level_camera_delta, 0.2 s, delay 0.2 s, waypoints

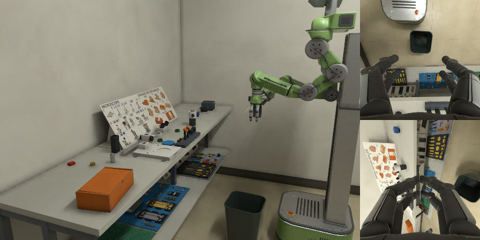R 547 408 2043, -75 62 21, 60 78 -18, 0, tips 19 -5 145, 18 5 145, -18 5 145, -18 -5 145. L 477 450 1765, 0 100 0, -43 0 -90, 90, tips 18 53 147, 18 -53 146, -18 -53 147, -18 53 146. Base. Camera 596, 0 25 97, 100 2 0

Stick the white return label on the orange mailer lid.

R500499498501500499500t500522487i500473483m500473483r500531479 L500500498500500500501t500500500i500500500m500500500r500500500 B482557508
